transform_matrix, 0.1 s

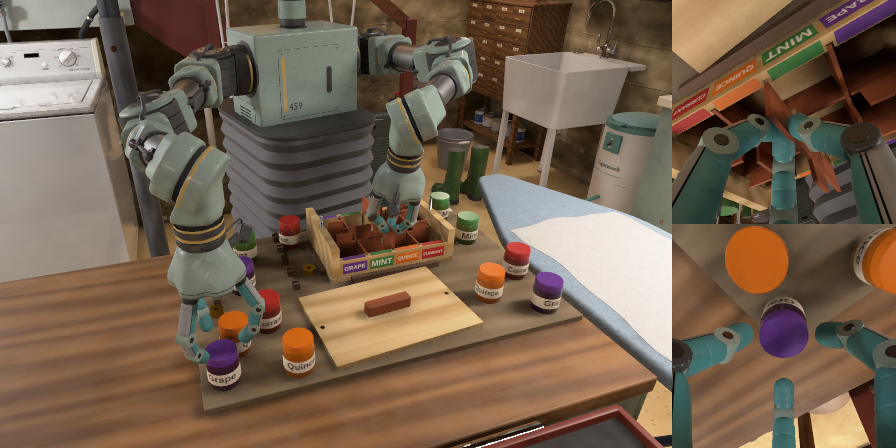R 630 -446 100, 0 0 -100, 99 12 0, 54, tips 0 -35 147, 30 18 146, -30 17 147. L 502 -54 95, -26 7 -96, -23 -97 -1, 0, tips 0 10 145, 4 -3 145, -5 -3 145. Base. Camera 1157 -578 549, -75 46 -47, 53 85 -1
right matrix: -0.116 0.993 0.002 0.630 0.993 0.116 0.002 -0.446 0.002 0.002 -1.000 0.100; gripper: 0.054; thumb: 0.000 -0.035 0.147; index: 0.030 0.018 0.146; middle: -0.030 0.017 0.147
left matrix: 0.936 -0.235 -0.261 0.502 -0.224 -0.972 0.069 -0.054 -0.270 -0.006 -0.963 0.095; gripper: 0.000; thumb: 0.000 0.010 0.145; index: 0.004 -0.003 0.145; middle: -0.005 -0.003 0.145
base: 0.000 0.000 0.000

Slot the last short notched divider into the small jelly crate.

right index: 0.031 0.018 0.146; middle: -0.031 0.017 0.147
left matrix: 0.936 -0.234 -0.261 0.502 -0.223 -0.972 0.072 -0.055 -0.271 -0.010 -0.963 0.091; gripper: 0.038; thumb: 0.000 -0.018 0.125; index: -0.028 0.016 0.113; middle: 0.028 0.017 0.112
